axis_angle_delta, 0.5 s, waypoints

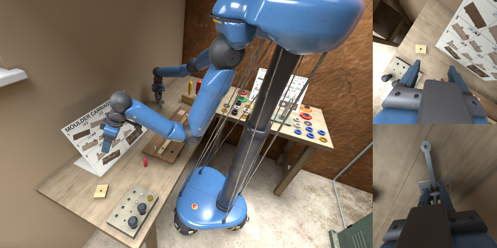R 639 -280 54, 0 0 -100, 72 70 0, 26. L 452 441 262, 34 15 -93, 40 -92 0, 72. Base. Camera -20 810 814, 26 -73 -63, -92 -40 8

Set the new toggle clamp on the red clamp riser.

right position: -1.4 2.6 3.8; rotation: -0.02 -0.02 -1.00 19.5; gripper: 0.0
left position: 0.0 0.0 0.0
base: 0.0 0.0 0.0
